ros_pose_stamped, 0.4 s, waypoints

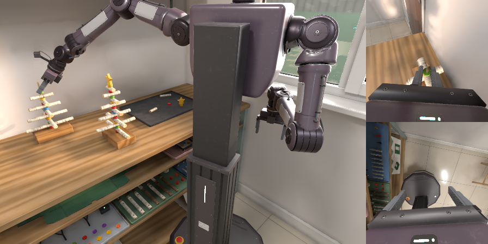R 307 -106 29, 0 0 -100, 0 -100 0, 110. L -228 856 246, -50 44 -74, 66 75 0, 19. Base. Camera -739 -268 611, 75 48 -47, 53 -85 -1
right_pose: {position: {x: 0.3074, y: -0.1056, z: 0.0290}, orientation: {x: 1.000, y: 0.000, z: -0.001, w: 0.001}}
right_gripper: {position: 0.1100}
left_pose: {position: {x: -0.2275, y: 0.8562, z: 0.2461}, orientation: {x: -0.332, y: -0.872, z: -0.127, w: 0.336}}
left_gripper: {position: 0.0194}
base: {forward: 0.0000, left: 0.0000, turn_left: 0.000}

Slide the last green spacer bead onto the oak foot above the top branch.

right_pose: {position: {x: 0.3073, y: -0.1053, z: 0.0290}, orientation: {x: 1.000, y: 0.000, z: 0.000, w: 0.001}}
left_pose: {position: {x: -0.2273, y: 0.8571, z: 0.2397}, orientation: {x: -0.332, y: -0.872, z: -0.127, w: 0.336}}
left_gripper: {position: 0.0000}
